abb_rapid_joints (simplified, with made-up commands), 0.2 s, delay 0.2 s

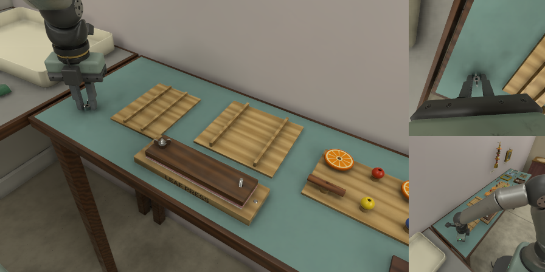R joints -23 24 2 111 -1 45 -8, 468 196 15, 0 0 -100, 56 -83 0, 20. Torso joints 387. Camera 113 -354 455, 63 40 -66, 55 -83 3
MoveAbsJ [-23.1,24.4,2.0,111.1,-1.3,44.7,-8.3], v10, fine, tool0;
g_MoveTo 20.0;
Set_torso [387.4];

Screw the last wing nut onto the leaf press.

MoveAbsJ [-23.1,23.9,2.0,110.9,-1.3,45.4,-8.3], v10, fine, tool0;
g_MoveTo 8.8;
